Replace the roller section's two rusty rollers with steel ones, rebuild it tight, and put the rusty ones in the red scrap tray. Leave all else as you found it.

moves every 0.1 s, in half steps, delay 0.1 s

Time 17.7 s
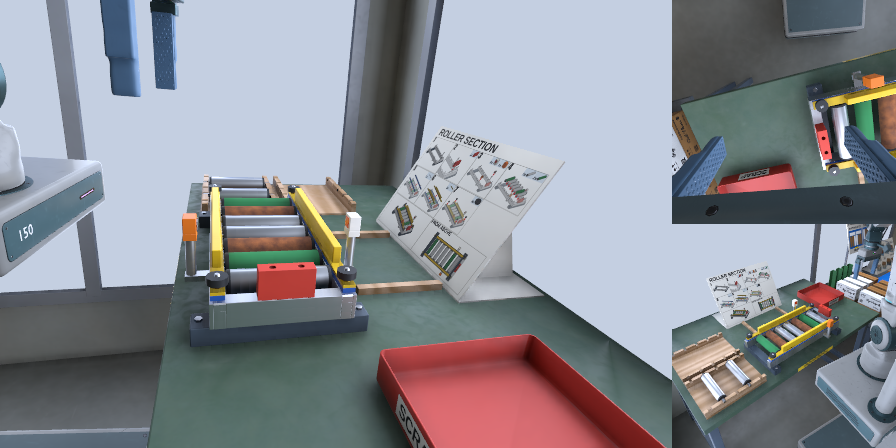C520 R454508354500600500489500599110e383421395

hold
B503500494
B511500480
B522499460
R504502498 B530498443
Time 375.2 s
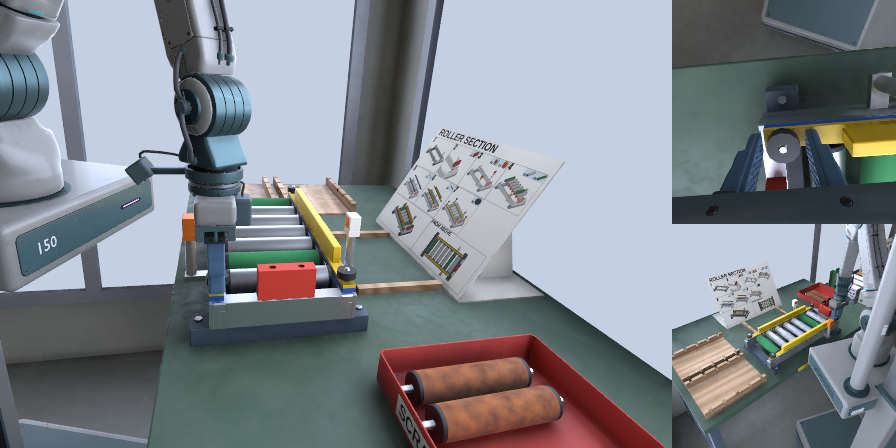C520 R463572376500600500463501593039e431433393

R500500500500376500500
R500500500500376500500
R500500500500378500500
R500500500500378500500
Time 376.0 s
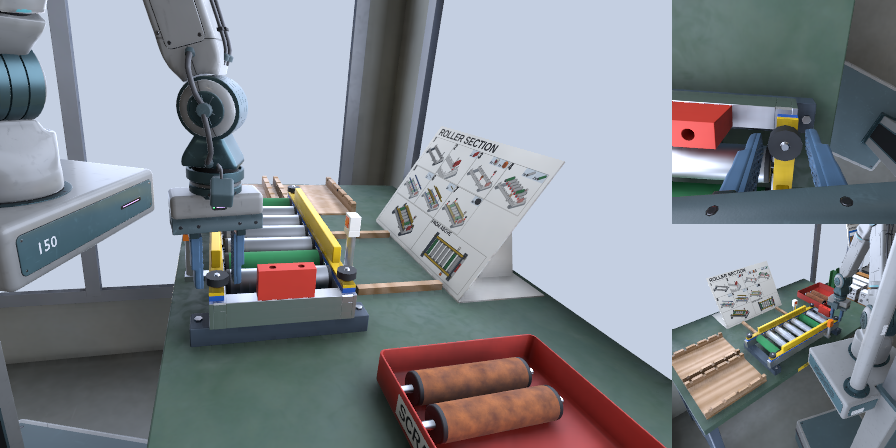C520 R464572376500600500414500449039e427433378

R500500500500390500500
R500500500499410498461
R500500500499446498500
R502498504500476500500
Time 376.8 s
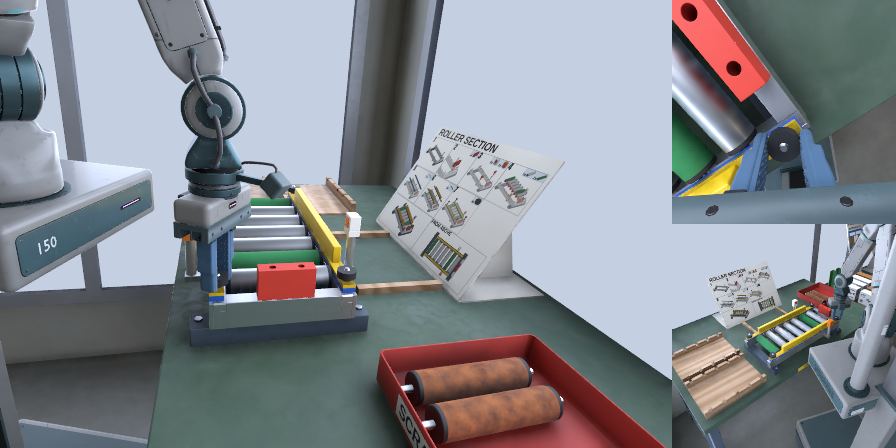C520 R463572376500600499472499404028e425434370

R502500504502622499500
R501500502500624500500
R501500502500626500500
R501500502502626499500
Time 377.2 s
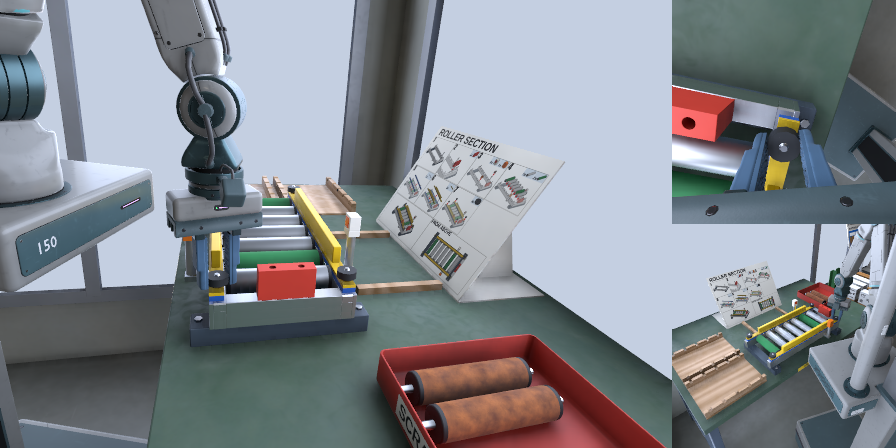C520 R463572376500600500411500455027e427433377

R500500500502624499500e511498541
R500500500502624499500
R500500500502624499500
R500500500500624500500
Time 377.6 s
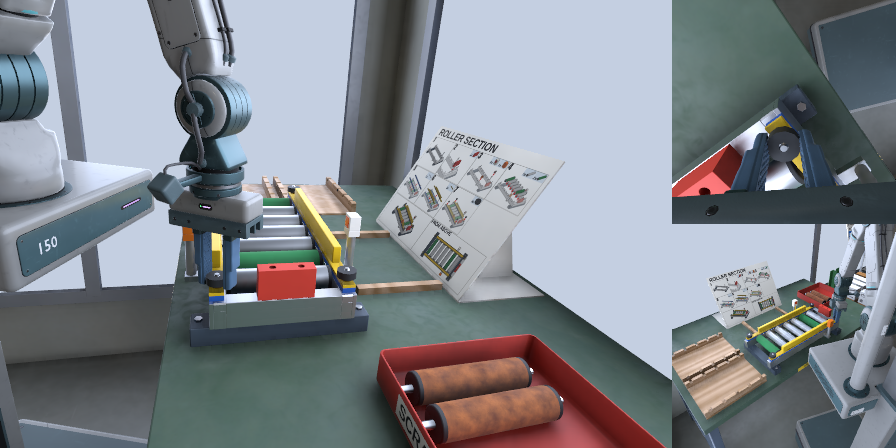C520 R464572376500600500408500539027e429433385

R497500499500622500500
R497500499500622500500
R497500499500622500500
R497500499500622500500
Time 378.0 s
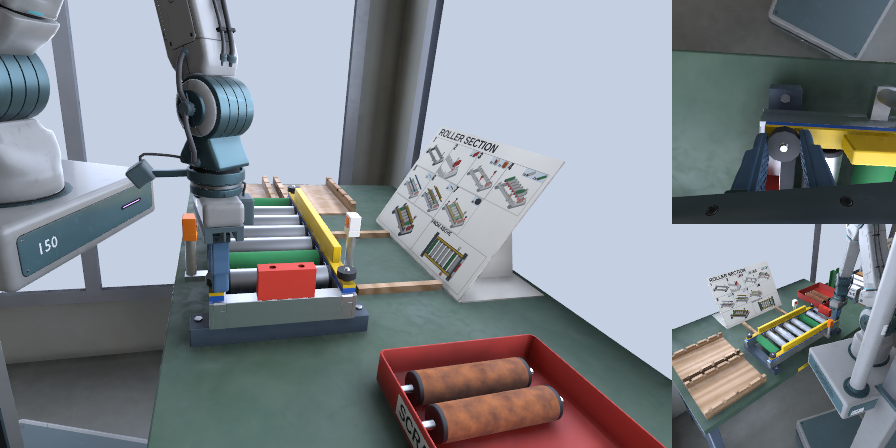C520 R464572376500600500469500595027e431433392

R497500499499622498500
R496500500499622498500
R496500500500622500500
R496500500500622500500
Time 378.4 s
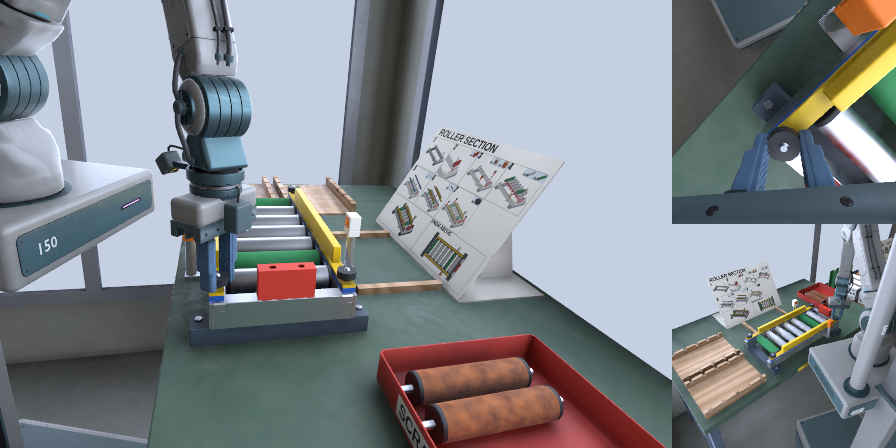C520 R464572376500600500552500585027e433434399

R496500500500622500500
R496500500500622500500e515514550
R496500500500622500500
R498500501499622498500
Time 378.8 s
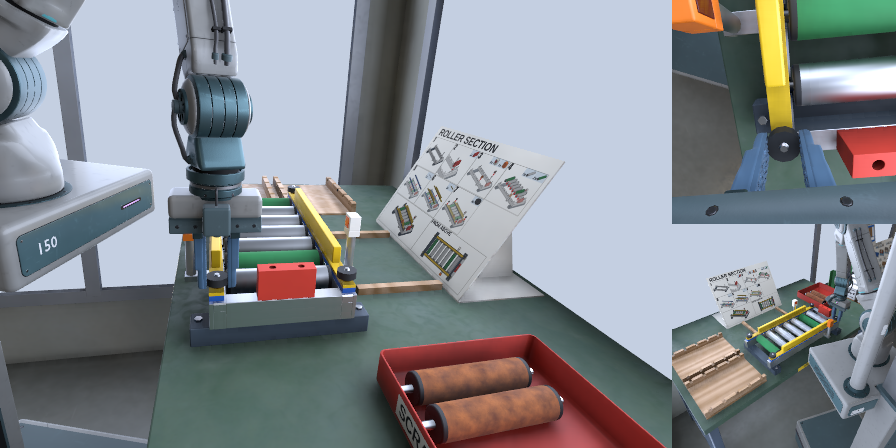C520 R464572376500600500599500517027e436436408

R498500501499622498500
R498500501499616498500
R498500501499592498500
R498500501499568498500
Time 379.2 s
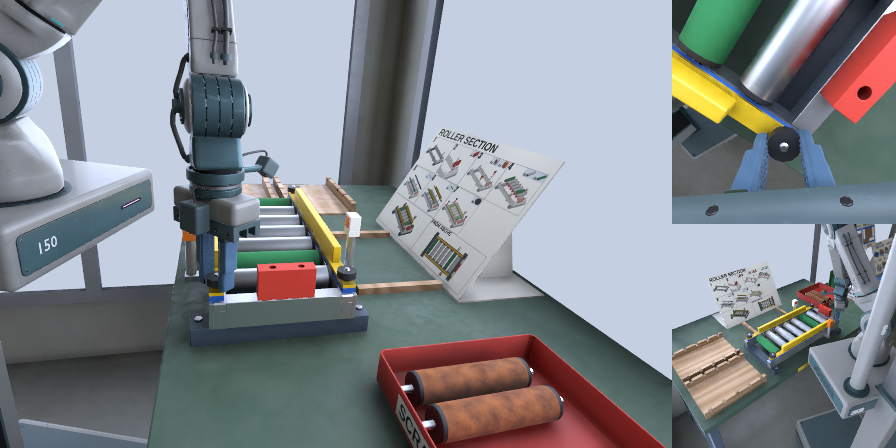C520 R464572376500600500579500439027e439440418

R500500500499552498500
R500500500499550498500
R499500498499548498500
R499500498499550498500e504512522
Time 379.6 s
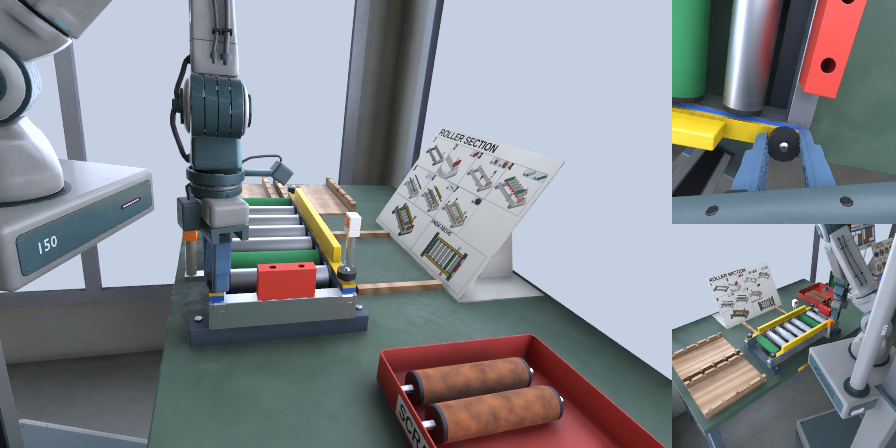C520 R464572376499600500554501416027e440443422

R499500498499550498500
R499500498499550498500
R499500498499550498500
R499500498499550498500
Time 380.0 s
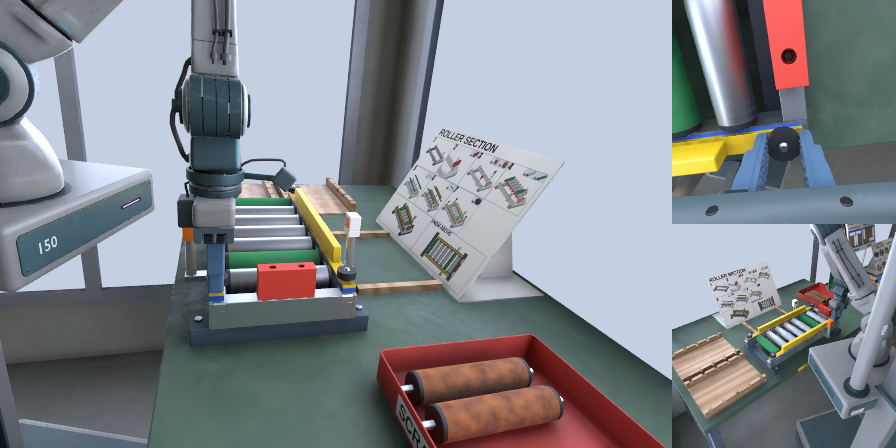C520 R464572376499600501518501402027e441445426

R499500498499550498500
R499500498497548499500
R499500498497538499500
R499500498497528499500
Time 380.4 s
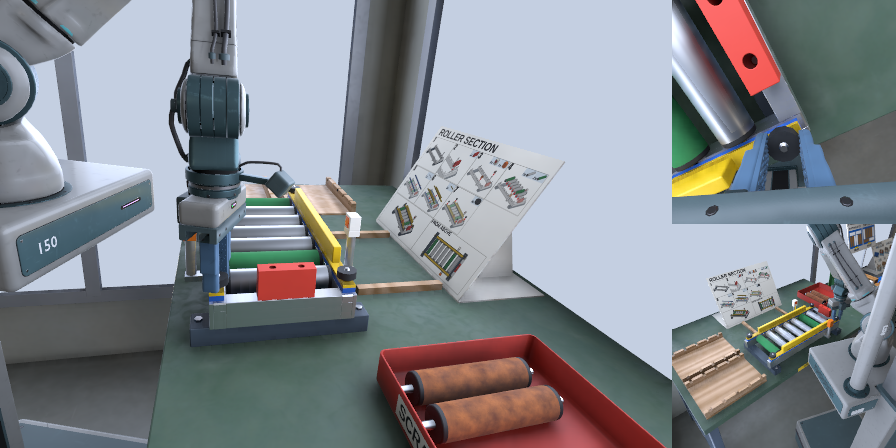C520 R464572376500600501486501401027e442447429

R499500498497522499500
R499500498500520500500
R500500500500496500500
hold
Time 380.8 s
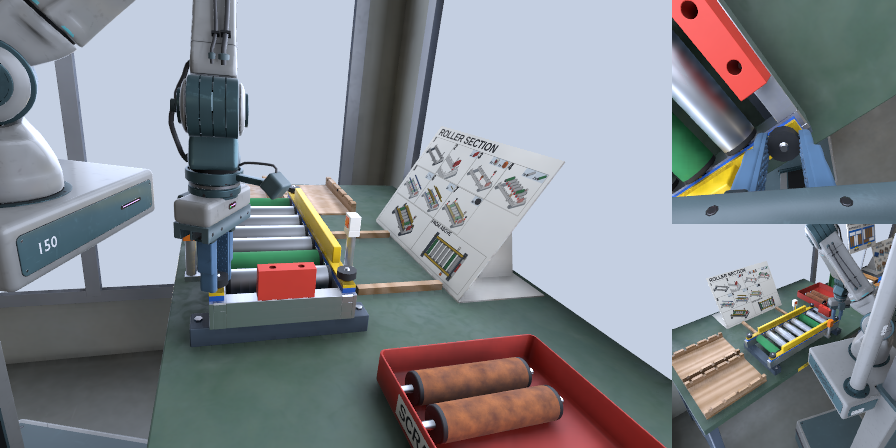C520 R464572377500600500474500404027e442448431

hold
hold
hold
R499500498500496500514
R499500498500498500512
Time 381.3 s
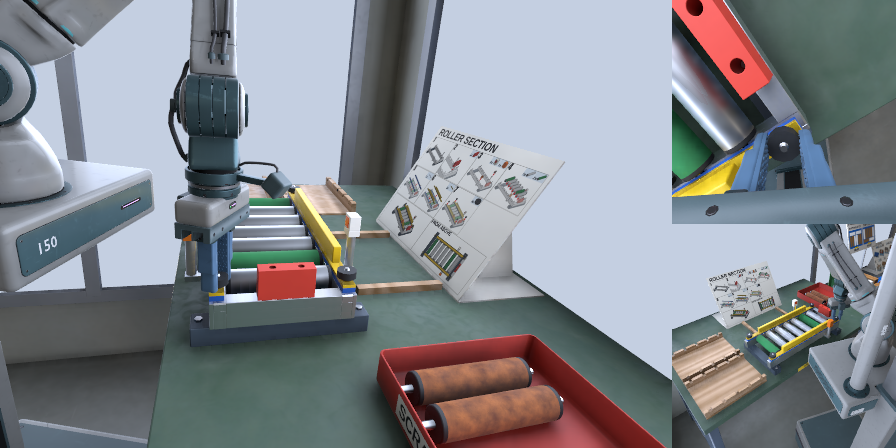C520 R464572377500600500477500403027e442448430

hold
R500500500500498500500
R501494502
R500480500
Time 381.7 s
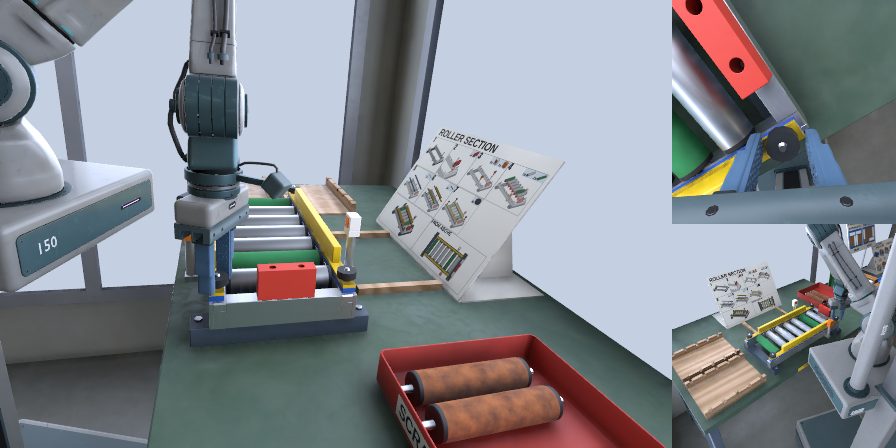C520 R464572376500600500478500402039e442448430

R500460500
R501440497
R502422495500500500521
R506404484
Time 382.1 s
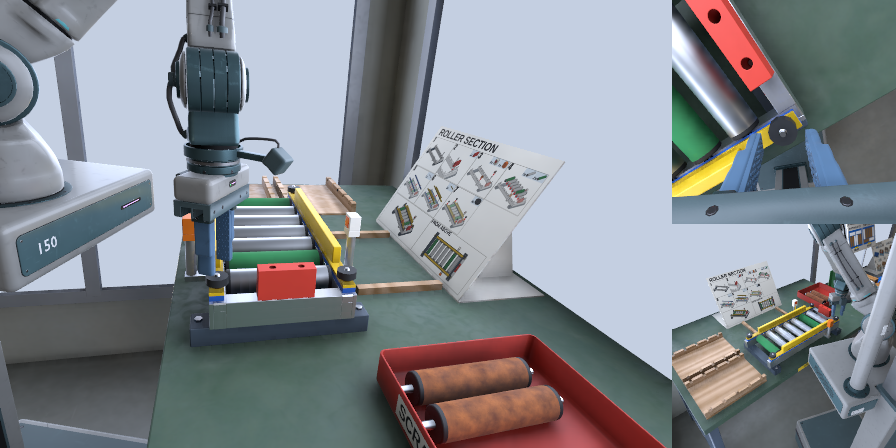C520 R464563376501600500479500402039e437443431

R509398473
R515410453
R521434437
R524464424499500503500
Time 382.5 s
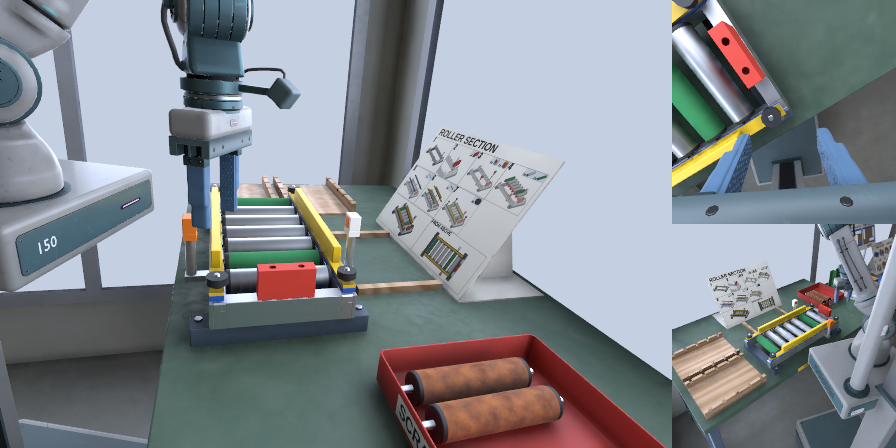C520 R466544369501600500479500402060e427436431

R522486425
R516502441
R511506462
R505504482
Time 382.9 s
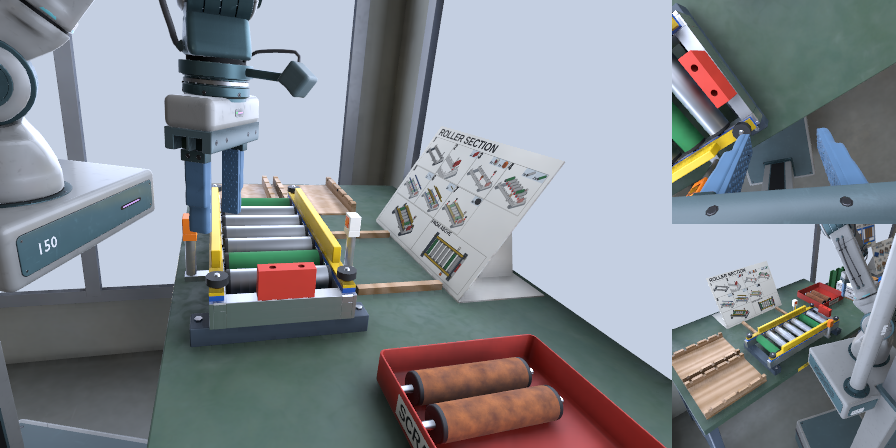C520 R470541356499600500479500402060e434438424

R502502495
hold
hold
hold
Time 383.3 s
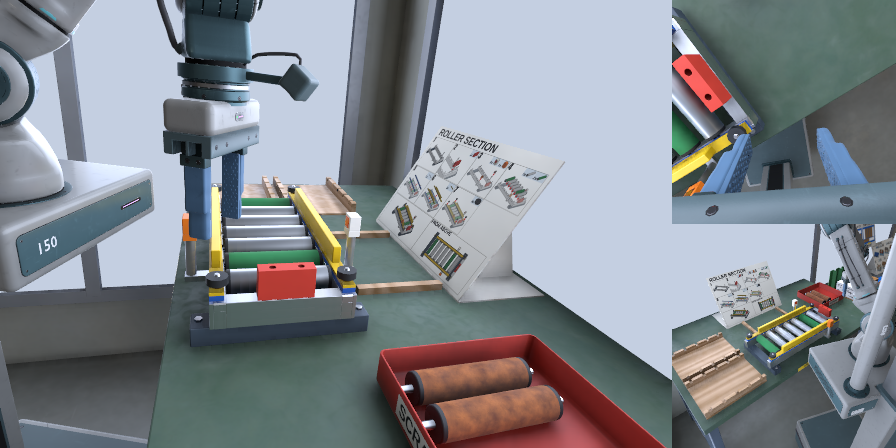C520 R470542355500600500479500402060e435439422

hold
hold
hold
hold
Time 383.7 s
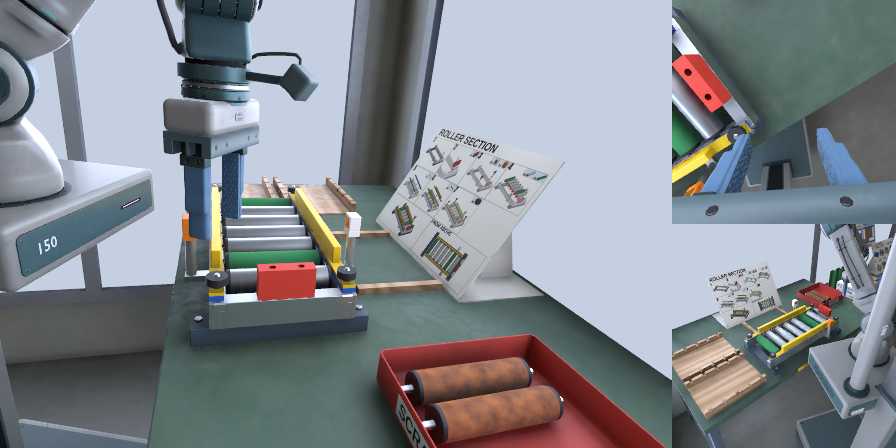C520 R470542355500600500479500402060e435439422

done
